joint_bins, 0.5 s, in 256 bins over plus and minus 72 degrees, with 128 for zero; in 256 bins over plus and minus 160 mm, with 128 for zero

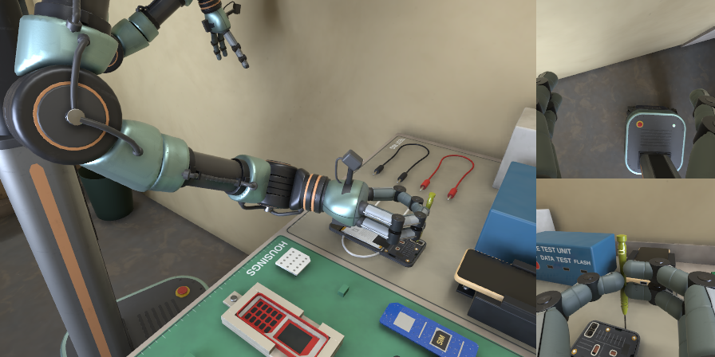R joints -31 16 93 89 59 31, 343 -520 89, 59 -81 -1, -81 -59 2, 0, tips 0 -10 130, 12 6 131, -12 6 131. L joints -4 2 129 1 -103 91, 440 243 160, 37 0 -93, 0 -100 0, 126, tips 0 75 145, 12 -74 147, -12 -74 147. Torso joints 794. Base. Camera -75 -741 398, 47 72 -51, 84 -55 0

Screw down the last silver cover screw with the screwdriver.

115 164 109 53 108 223 0 128 128 128 128 128 128 128 128 128 128 128 128 128 128 128 255 128 128 128 128 128 128 128 128 128 128 128 128 128
